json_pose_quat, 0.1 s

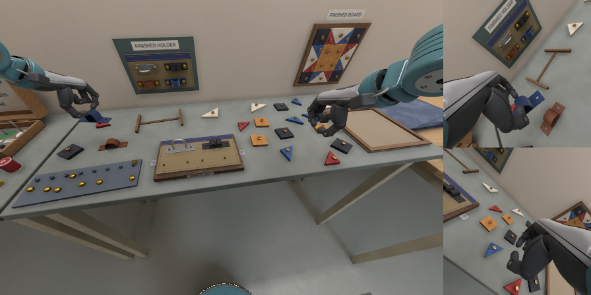R 473 -309 132, 0 0 -100, 100 0 0, 4, tips 18 33 107, 18 61 108, 6 44 74. L 663 332 127, 0 0 -100, -97 23 0, 12, tips 18 -28 107, 18 -64 108, 6 -45 63. Base. Head -9 46. Camera 206 -12 382, 69 -11 -72, -15 -99 0
{"right": {"position": [0.473, -0.309, 0.132], "rotation": [0.001, -0.708, -0.706, -0.001], "gripper": 0.004, "thumb": [0.018, 0.033, 0.107], "index": [0.018, 0.061, 0.108], "middle": [0.006, 0.044, 0.074]}, "left": {"position": [0.663, 0.332, 0.127], "rotation": [0.002, -0.622, 0.783, 0.002], "gripper": 0.012, "thumb": [0.018, -0.028, 0.107], "index": [0.018, -0.064, 0.108], "middle": [0.006, -0.045, 0.063]}, "base": [0.000, 0.000, 0.000], "head": [-0.153, 0.798]}

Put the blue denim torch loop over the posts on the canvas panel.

{"right": {"index": [0.018, 0.060, 0.108], "middle": [0.006, 0.043, 0.074]}, "left": {"position": [0.641, 0.282, 0.127], "rotation": [-0.001, -0.636, 0.772, -0.001], "gripper": 0.000, "thumb": [0.018, -0.033, 0.105], "index": [0.019, -0.059, 0.106]}}
